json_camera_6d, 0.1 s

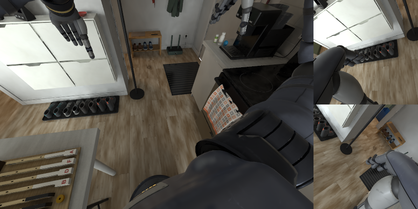R 239 -271 394, 0 62 79, -55 -66 51, 96, tips 15 -12 123, 21 106 124, 4 106 125, -13 107 122, -28 104 102. L -246 -200 409, 0 62 79, 55 66 -51, 96, tips 15 12 123, 21 -106 124, 4 -106 125, -13 -107 122, -28 -104 102. Base. Camera 1500, 0 -61 -79
{"right": {"position": [0.239, -0.271, 0.394], "rotation": [-0.833, 0.436, -0.341, -0.553, -0.656, 0.513], "gripper": 0.096, "thumb": [0.015, -0.012, 0.123], "index": [0.021, 0.106, 0.124], "middle": [0.004, 0.106, 0.125], "ring": [-0.013, 0.107, 0.122], "little": [-0.028, 0.104, 0.102]}, "left": {"position": [-0.246, -0.200, 0.409], "rotation": [0.833, -0.436, 0.340, 0.553, 0.657, -0.513], "gripper": 0.096, "thumb": [0.015, 0.012, 0.123], "index": [0.021, -0.106, 0.124], "middle": [0.004, -0.106, 0.125], "ring": [-0.013, -0.107, 0.122], "little": [-0.028, -0.104, 0.102]}, "base": [0.000, 0.000, 0.000]}

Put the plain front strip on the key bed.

{"right": {"position": [0.239, -0.270, 0.393], "rotation": [-0.833, 0.436, -0.340, -0.553, -0.657, 0.512], "gripper": 0.096, "thumb": [0.015, -0.012, 0.123], "index": [0.021, 0.106, 0.124], "middle": [0.004, 0.106, 0.125], "ring": [-0.013, 0.107, 0.122], "little": [-0.028, 0.104, 0.102]}, "left": {"position": [-0.246, -0.200, 0.408], "rotation": [0.833, -0.436, 0.340, 0.553, 0.657, -0.513], "gripper": 0.096, "thumb": [0.015, 0.012, 0.123], "index": [0.021, -0.106, 0.124], "middle": [0.004, -0.106, 0.125], "ring": [-0.013, -0.107, 0.122], "little": [-0.028, -0.104, 0.102]}, "base": [0.000, 0.000, 0.112]}
